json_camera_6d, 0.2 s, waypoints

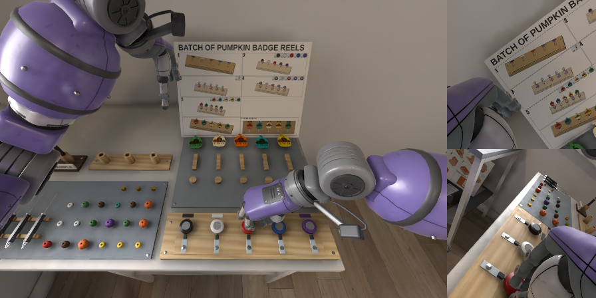R 79 169 421, 1 64 77, -100 0 1, 5, tips 15 37 124, 23 57 126, 7 57 126, -10 40 66. L -126 -141 433, 0 65 76, 0 76 -65, 96, tips 15 12 123, 21 -106 124, 4 -106 125, -13 -107 122. Base. Head 0 50. Camera 476, 0 -64 -77
{"right": {"position": [0.079, 0.169, 0.421], "rotation": [0.000, 0.766, -0.643, -1.000, 0.005, 0.006], "gripper": 0.005, "thumb": [0.015, 0.037, 0.124], "index": [0.023, 0.057, 0.126], "middle": [0.007, 0.057, 0.126], "ring": [-0.010, 0.040, 0.066]}, "left": {"position": [-0.126, -0.141, 0.433], "rotation": [1.000, -0.002, -0.002, 0.001, 0.761, -0.648], "gripper": 0.096, "thumb": [0.015, 0.012, 0.123], "index": [0.021, -0.106, 0.124], "middle": [0.004, -0.106, 0.125], "ring": [-0.013, -0.107, 0.122]}, "base": [0.000, 0.000, 0.000], "head": [0.000, 0.873]}

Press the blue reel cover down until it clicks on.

{"right": {"position": [0.121, 0.169, 0.420], "rotation": [-0.001, 0.765, -0.644, -1.000, 0.004, 0.005], "gripper": 0.006, "thumb": [0.015, 0.037, 0.125], "index": [0.024, 0.057, 0.126], "middle": [0.006, 0.057, 0.125], "ring": [-0.010, 0.041, 0.065]}, "left": {"position": [-0.125, -0.141, 0.432], "rotation": [1.000, -0.002, -0.001, 0.001, 0.762, -0.648], "gripper": 0.096, "thumb": [0.015, 0.012, 0.123], "index": [0.021, -0.106, 0.124], "middle": [0.004, -0.106, 0.125], "ring": [-0.013, -0.107, 0.122]}, "base": [0.000, 0.000, 0.000], "head": [0.001, 0.873]}
